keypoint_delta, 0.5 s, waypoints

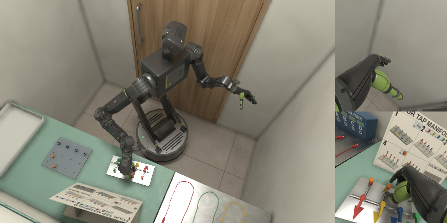R -165 1463 416, 20 97 -13, -33 -5 -94, 19, tips 15 23 124, 15 70 125, 6 44 70, -10 40 65, -21 39 59. L 577 1359 851, 34 49 -80, -90 -9 -43, 96, tips 15 12 123, 21 -106 124, 4 -106 125, -13 -107 122, -28 -104 102. Base. Camera 1542, 3 86 50, 100 -3 0

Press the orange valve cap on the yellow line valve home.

R479492521553479486555482495t500501500i500500500m500500503r500500502l501500501 L500500500 B500500500
